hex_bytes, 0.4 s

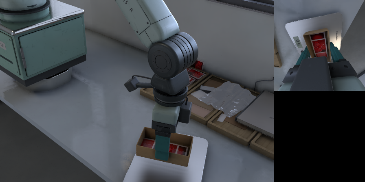R 67 487 531, -1 100 1, -29 1 -96, 67. Camera 574, 0 55 84, 100 0 0

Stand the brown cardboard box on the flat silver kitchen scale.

86682588580080080051B
